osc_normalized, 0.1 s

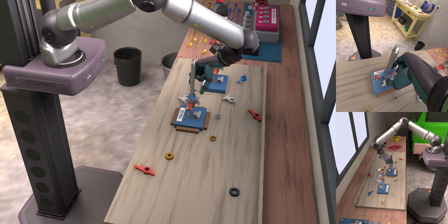R 493 99 165, -22 -29 -93, -79 61 0, 20, tips 15 23 124, 15 71 126, 7 44 74, -10 41 65, -21 40 58. Base. Camera 662 -987 864, -20 78 -59, 97 24 0

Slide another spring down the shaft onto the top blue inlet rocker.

[0.084, 0.013, -0.039, -0.004, -0.001, -0.076, 0.58, 0.000, 0.000, 0.000, 0.000, 0.000, 0.000, 0.000, 0.000, 0.000, 0.000, -0.006, 0.004, -0.003, -0.007, 0.006, 0.000, 0.000, 0.000]
